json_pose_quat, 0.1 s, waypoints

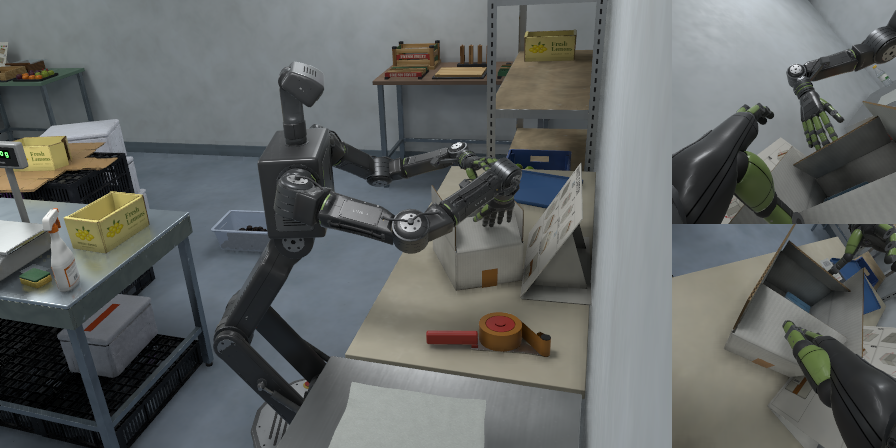R 568 -107 996, 2 -22 -98, -7 97 -22, 27, tips 56 104 75, 26 141 101, 5 150 105, -18 145 98, -39 120 89. L 563 140 1044, 26 -74 -62, -21 58 -78, 96, tips 14 37 105, 21 -129 107, 4 -131 108, -13 -131 104, -31 -125 83. Base. Camera 371 -1768 1845, -13 90 -42, 99 10 -9
{"right": {"position": [0.568, -0.107, 0.996], "rotation": [0.004, -0.034, 0.993, -0.111], "gripper": 0.027, "thumb": [0.056, 0.104, 0.075], "index": [0.026, 0.141, 0.101], "middle": [0.005, 0.150, 0.105], "ring": [-0.018, 0.145, 0.098], "little": [-0.039, 0.120, 0.089]}, "left": {"position": [0.563, 0.140, 1.044], "rotation": [0.070, -0.153, 0.887, -0.429], "gripper": 0.096, "thumb": [0.014, 0.037, 0.105], "index": [0.021, -0.129, 0.107], "middle": [0.004, -0.131, 0.108], "ring": [-0.013, -0.131, 0.104], "little": [-0.031, -0.125, 0.083]}, "base": [0.000, 0.000, 0.000]}

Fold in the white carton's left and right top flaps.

{"right": {"position": [0.560, -0.078, 0.956], "rotation": [0.007, -0.032, 0.983, -0.178], "gripper": 0.029, "thumb": [0.056, 0.103, 0.075], "index": [0.027, 0.143, 0.097], "middle": [0.004, 0.156, 0.098], "ring": [-0.018, 0.145, 0.097], "little": [-0.039, 0.121, 0.088]}, "left": {"position": [0.568, 0.095, 0.964], "rotation": [0.030, -0.122, 0.955, -0.270], "thumb": [0.016, 0.035, 0.107], "index": [0.021, -0.130, 0.108]}}
